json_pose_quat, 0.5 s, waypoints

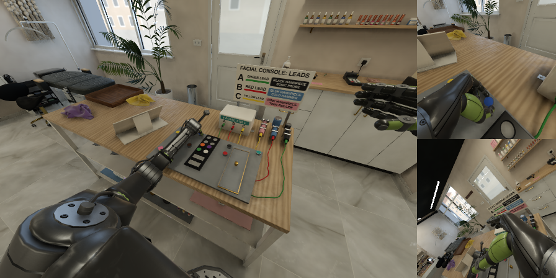R 430 -95 462, -2 99 -10, 99 3 10, 96, tips 15 -12 123, 21 106 124, 4 106 125, -13 107 122, -28 104 102. L 670 438 32, 50 -17 -85, -33 -94 0, 12, tips 16 -28 124, 16 -65 125, 6 -44 72, -9 -40 63, -21 -39 57. Base. Camera 97 43 571, 66 38 -65, 50 -87 0
{"right": {"position": [0.430, -0.095, 0.462], "rotation": [0.455, -0.490, -0.558, -0.492], "gripper": 0.096, "thumb": [0.015, -0.012, 0.123], "index": [0.021, 0.106, 0.124], "middle": [0.004, 0.106, 0.125], "ring": [-0.013, 0.107, 0.122], "little": [-0.028, 0.104, 0.102]}, "left": {"position": [0.670, 0.438, 0.032], "rotation": [0.043, 0.949, -0.161, 0.269], "gripper": 0.012, "thumb": [0.016, -0.028, 0.124], "index": [0.016, -0.065, 0.125], "middle": [0.006, -0.044, 0.072], "ring": [-0.009, -0.040, 0.063], "little": [-0.021, -0.039, 0.057]}, "base": [0.000, 0.000, 0.000]}

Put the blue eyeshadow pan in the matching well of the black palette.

{"right": {"position": [0.430, -0.094, 0.461]}, "left": {"position": [0.669, 0.436, 0.046], "gripper": 0.000, "thumb": [0.016, -0.037, 0.122], "index": [0.016, -0.055, 0.123], "middle": [0.007, -0.044, 0.066], "ring": [-0.010, -0.040, 0.058], "little": [-0.021, -0.039, 0.054]}}
